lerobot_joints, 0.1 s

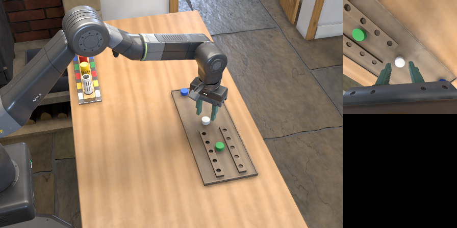R joints -7 61 44 0 75 -37, 752 17 53, 0 0 -100, -69 73 0, 41. Torso joints 448. Base. Camera 359 -895 1040, 20 68 -71, 96 -28 0
{"j1.pos": -6.8, "j2.pos": 61.1, "j3.pos": 43.9, "j4.pos": 0.1, "j5.pos": 74.9, "j6.pos": -36.5, "grip.pos": 38, "t1.pos": 448.4, "forward.pos": 0.0, "left.pos": 0.0, "turn_left.pos": 0.0}

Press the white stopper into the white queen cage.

{"j1.pos": -6.8, "j2.pos": 61.8, "j3.pos": 44.6, "j4.pos": 0.1, "j5.pos": 73.6, "j6.pos": -36.5, "grip.pos": 38, "t1.pos": 448.4, "forward.pos": 0.0, "left.pos": -0.1, "turn_left.pos": 0.0}
